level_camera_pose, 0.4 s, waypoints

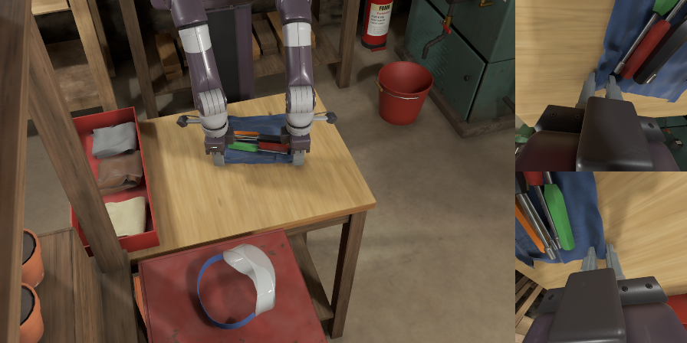R -135 1059 1026, 0 99 11, -6 11 -99, 21. L 79 1058 1023, -1 99 10, -9 -10 99, 23. Base. Camera 1874, -2 74 68, 100 3 0
R466765507500599511494511401021 L520764506499599510491490599023 B500500500

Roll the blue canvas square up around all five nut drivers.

R466765506500599511494511401013 L520764506499600510492490599014
